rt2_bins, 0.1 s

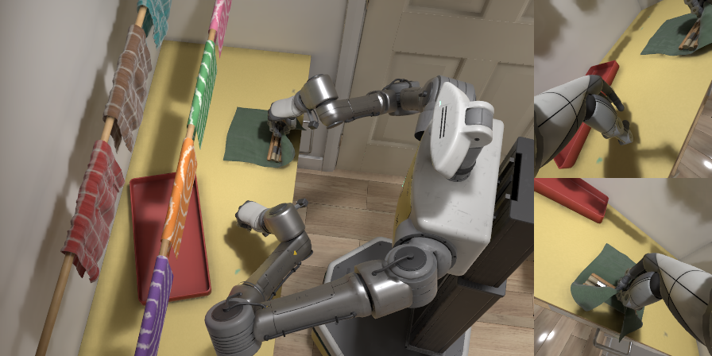R 490 -256 822, -7 0 -100, 99 7 -7, 0, tips 19 51 132, 26 61 135, 6 57 134, -11 55 132. L 488 58 814, 0 0 -100, -93 37 0, 10, tips 17 -32 122, 18 -70 123, 7 -47 80, -11 -43 71. Base. Camera 265 745 2441, 13 -46 -88, -96 -27 0

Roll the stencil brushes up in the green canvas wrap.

0 129 128 128 128 132 128 254 128 128 128 128 128 128 128 128 128 128 128 128 128 128 128 128 128 128 229 128 128 128 128 128 128 128 128 128 128 128 128 128 128 128
